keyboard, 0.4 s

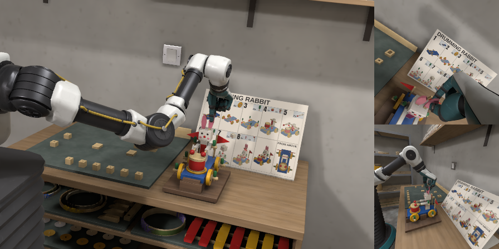R 130 447 1432, -7 100 1, 34 2 94, 0, tips 15 39 124, 16 56 126, 6 45 63, -10 43 56, -22 41 51. Base. Camera 690, 3 32 95, 100 -9 0

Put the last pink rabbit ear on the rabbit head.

> a2 f1 s2 i2 q1 l3
